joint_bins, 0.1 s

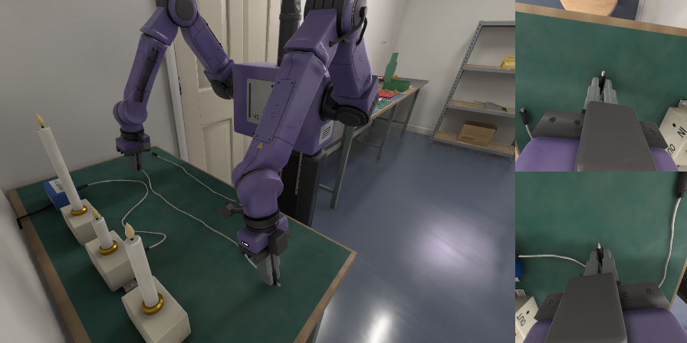R joints 146 1 -13 120 -7 -28 94, 429 -368 40, 2 -22 -98, -100 -9 0, 11. L joints 139 -4 3 106 -11 -39 115, 494 260 30, 3 22 -98, 99 -13 0, 10. Torso joints 685. Base. Camera 773 421 456, -70 -51 -49, -60 80 3

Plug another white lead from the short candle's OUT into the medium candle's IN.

129 125 137 125 128 125 125 0 128 130 131 126 123 128 118 0 128 128 128 128
